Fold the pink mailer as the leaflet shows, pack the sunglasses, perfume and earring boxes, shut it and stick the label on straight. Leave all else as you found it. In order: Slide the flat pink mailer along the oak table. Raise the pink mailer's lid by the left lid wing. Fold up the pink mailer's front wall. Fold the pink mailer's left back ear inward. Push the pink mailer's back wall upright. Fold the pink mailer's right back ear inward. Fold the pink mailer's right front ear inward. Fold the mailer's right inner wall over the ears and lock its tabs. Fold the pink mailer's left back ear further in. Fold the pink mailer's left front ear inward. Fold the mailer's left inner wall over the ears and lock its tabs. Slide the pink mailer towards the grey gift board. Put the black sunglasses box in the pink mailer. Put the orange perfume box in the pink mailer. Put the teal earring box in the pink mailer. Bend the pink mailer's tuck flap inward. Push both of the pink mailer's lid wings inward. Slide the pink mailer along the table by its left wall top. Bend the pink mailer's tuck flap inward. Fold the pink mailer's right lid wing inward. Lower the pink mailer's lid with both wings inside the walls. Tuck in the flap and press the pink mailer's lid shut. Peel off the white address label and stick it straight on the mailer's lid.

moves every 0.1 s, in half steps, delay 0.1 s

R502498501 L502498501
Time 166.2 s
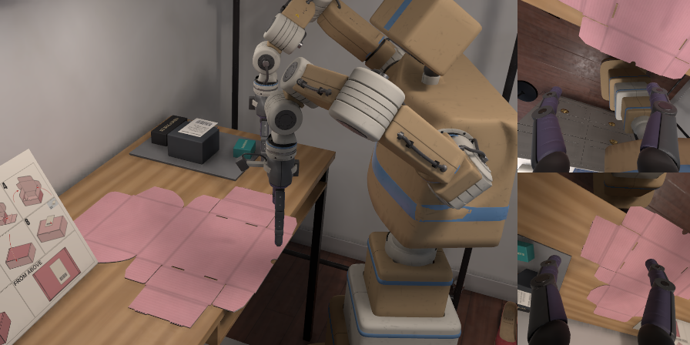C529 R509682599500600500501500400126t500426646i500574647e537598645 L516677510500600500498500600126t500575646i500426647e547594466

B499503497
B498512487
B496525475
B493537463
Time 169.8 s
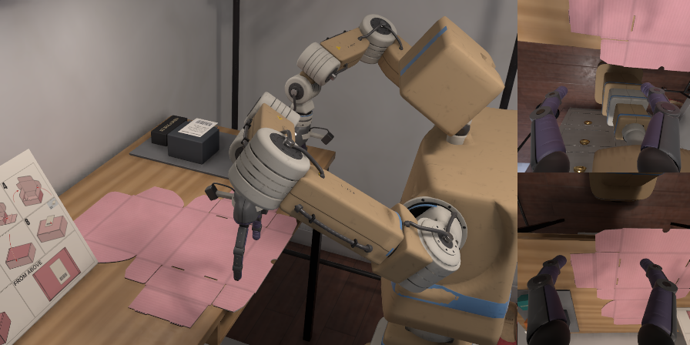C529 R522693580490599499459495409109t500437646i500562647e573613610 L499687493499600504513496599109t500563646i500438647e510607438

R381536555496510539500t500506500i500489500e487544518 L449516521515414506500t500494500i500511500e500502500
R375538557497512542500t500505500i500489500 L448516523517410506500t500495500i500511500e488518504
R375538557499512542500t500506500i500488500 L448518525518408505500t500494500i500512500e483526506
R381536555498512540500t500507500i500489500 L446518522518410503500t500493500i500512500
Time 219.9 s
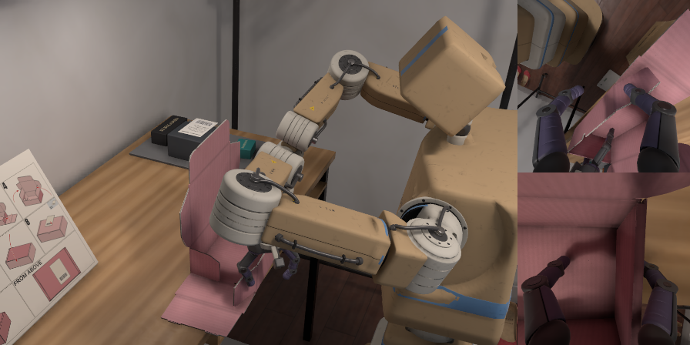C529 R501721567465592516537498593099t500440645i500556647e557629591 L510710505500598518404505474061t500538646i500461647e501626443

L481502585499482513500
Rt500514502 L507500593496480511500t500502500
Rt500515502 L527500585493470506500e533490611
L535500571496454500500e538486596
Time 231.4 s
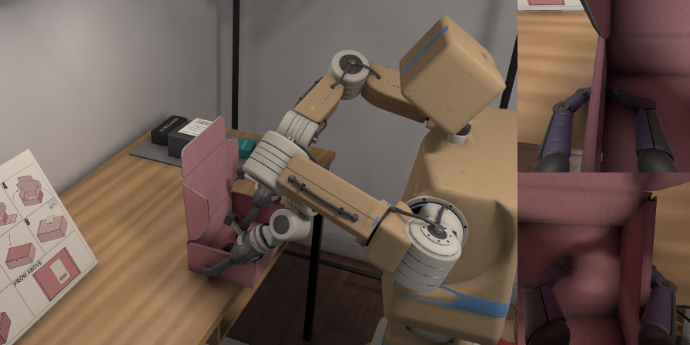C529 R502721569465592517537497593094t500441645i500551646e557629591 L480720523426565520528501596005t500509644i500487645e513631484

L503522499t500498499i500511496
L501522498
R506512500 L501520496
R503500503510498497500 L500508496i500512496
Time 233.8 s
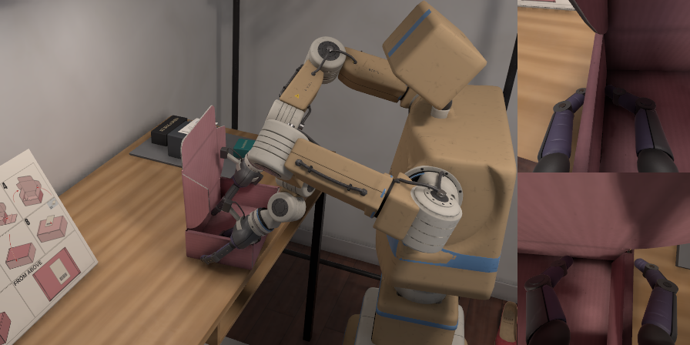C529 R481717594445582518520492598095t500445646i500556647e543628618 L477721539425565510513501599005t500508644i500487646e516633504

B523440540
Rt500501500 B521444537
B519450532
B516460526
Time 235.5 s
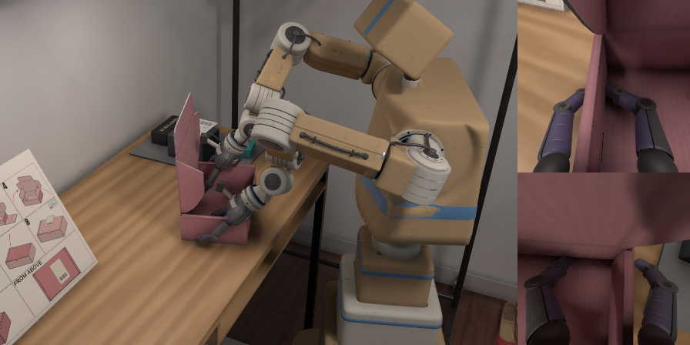C529 R468717609443582509506492600096t500443646i500556647e526628643 L473721555425566498498501600006t500509644i500487646e516632526

R524492499 L513478499t500513501i500490500
R536490496 L522480498t500525502i500478500
R529490498 L520488499t500532502i500469500
Lt500532501i500470500
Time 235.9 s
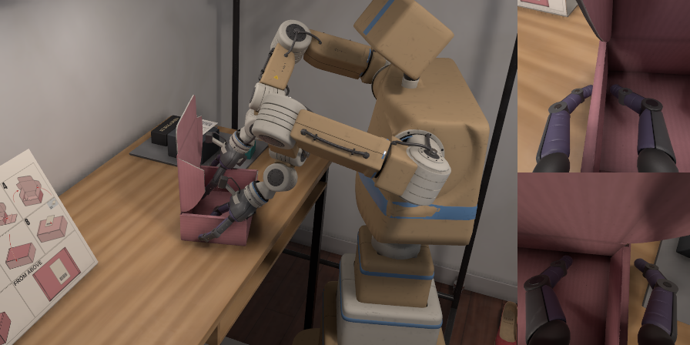C529 R473715609443582509506493600096t500444646i500556647e527626643 L476717554424565499499500600039t500528646i500472647e517629526

hold
hold
R503498499
hold
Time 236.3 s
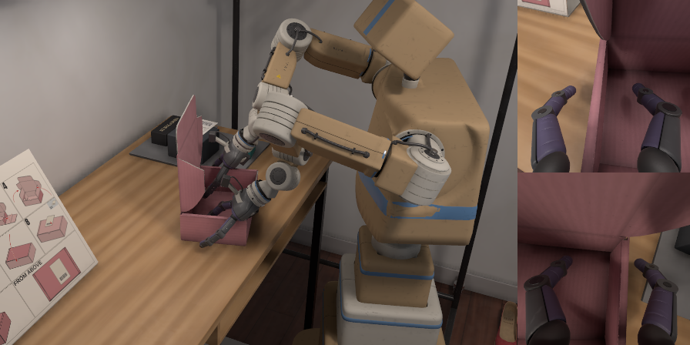C529 R474715609443582509506493600096t500444646i500556647e527626643 L476717554424565499499501600089t500553646i500448647e517629526

hold
L505498498
hold
hold
hold
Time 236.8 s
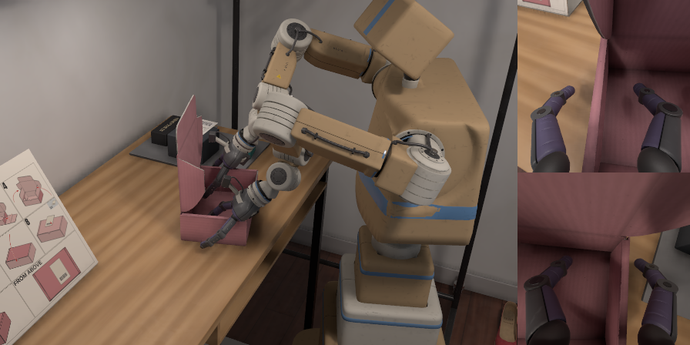C529 R474715609443582510506492600096t500444646i500556647e527626643 L476717554424565499499501600091t500554646i500447647e517629526

R503492499 L503492499
R503480499e497496507 L503478499e493498485
R502462501e495486513 L502460501e491490477
R502450501e497476514 L502450501e491478477
R504446501e500472511 L504446500e493472480
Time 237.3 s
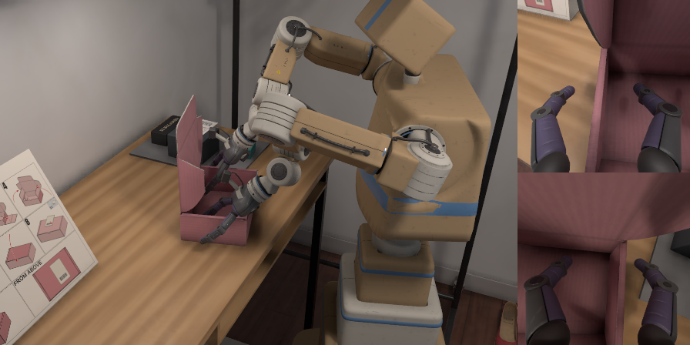C529 R474710609443582510506492600096t500444646i500556647e527622645 L476712554424565498498501600091t500554646i500447647e516626523

R503444499e501468509 L503444499e495472479
R503452499e499474508 L503454499e496480483
R502466501e498482506 L503466499e495482490
R502484501e497494503
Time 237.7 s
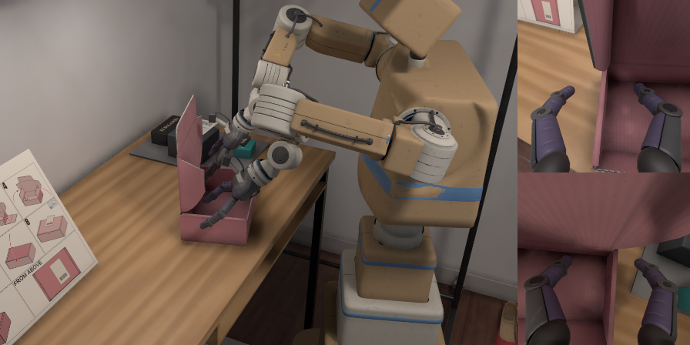C529 R474700609443582509506492600096t500444646i500556647e527617646 L476702554424565498498501600091t500554646i500447647e515621520

Re497506501
hold
L502494501
hold
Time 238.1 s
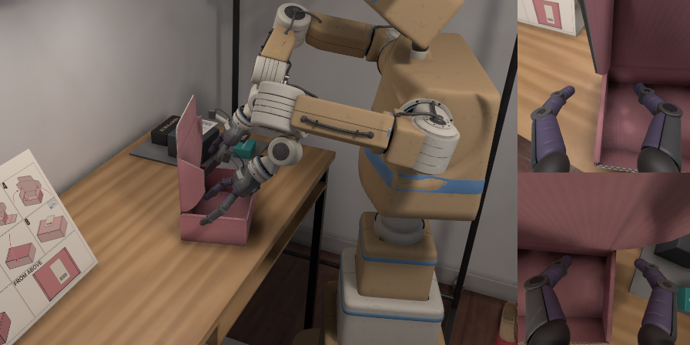C529 R474699609443582510506492600096t500444646i500556647e526616647 L476701554424565498498501600091t500554646i500447647e515620520

R504496500t500505500i500496500 L505496498
R520492510493516495500t500506501i500492501e503486499 L515494484507490492500e502480490
R543486523487534489500t500503500i500497500e507466498 L531488465517476483500e506454479
R569478537478556479500t500505500i500491500e515444506 L549482439528462472500e512424457
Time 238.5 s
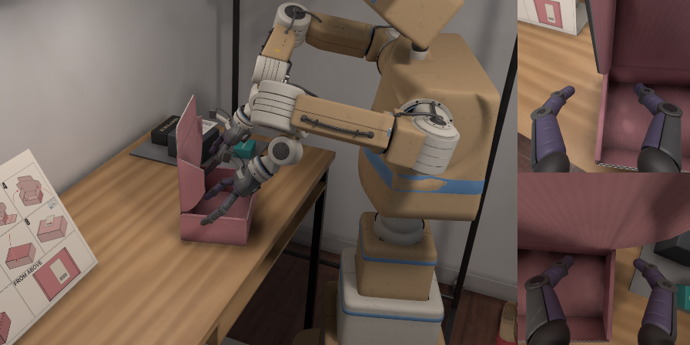C529 R476698610446583511513496599086t500448647i500551647e527613647 L478700552427568497493497600091t500554646i500447647e516615518

R588474549472574472500t500499499i500501499e521434519 L563478419535450464500e520408426
R596470556469584469500t500502500i500493500e526434538 L572476408540444457500e523424383
R599470559469586469500t500498500i500504500e528450562 L575478404541442454500
R601472560470586467500i500503500e532462583 L576478403544440453500e541492314
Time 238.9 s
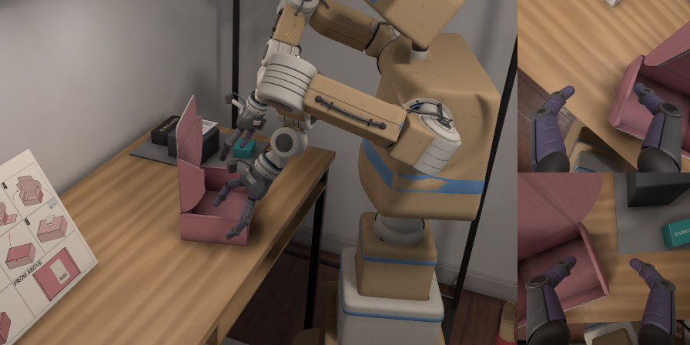C529 R495693621469594515562508578081t500450646i500547647e532600655 L491697535448585495456479587091t500554646i500447647e520600496

R601472560468586466500e537478600 L576478401544438453500
R587476553473574470500e537496600 L572478406541442454500
R572480542477560476500e534508586 L568480412538446457500
R544488525487536484500 L557484430531456465500
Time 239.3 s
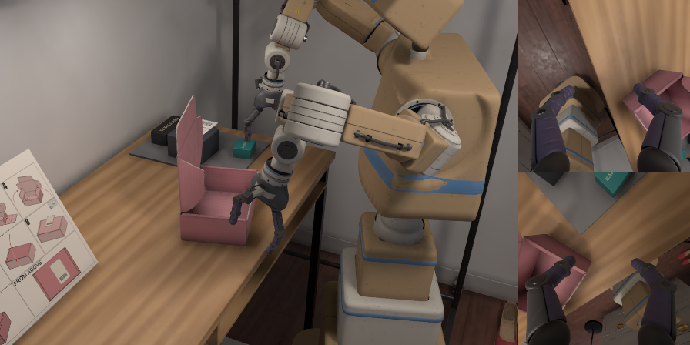C529 R515689632495600504595504531086t500448646i500551647e541597676 L507693515478597508418477552091t500554646i500447647e537604458

L540488451523470474500
L521492472512482485500
hold
hold
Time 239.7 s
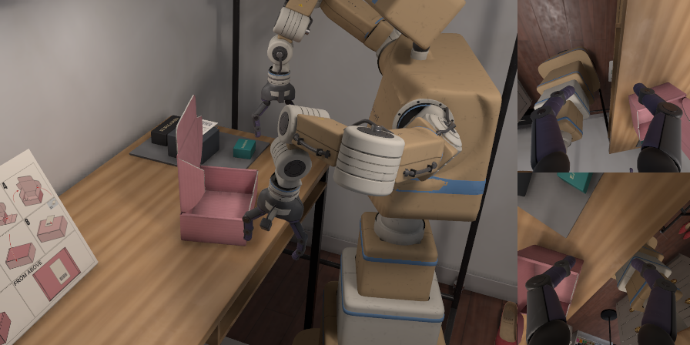C529 R518688633500600500598500521086t500448646i500551647e541597678 L514691506490598519407485532091t500554646i500447647e547609448

hold
L504498501500500500500
hold
R504498501
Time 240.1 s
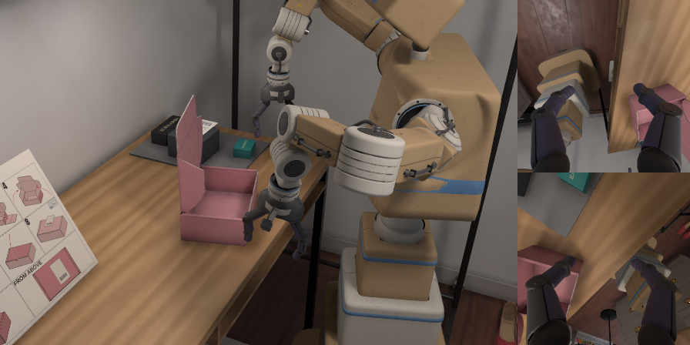C529 R518688634500600500598500521086t500448646i500551647e541597678 L514691506491598519407485532091t500554646i500447647e547609448

R503498503
hold
hold
hold
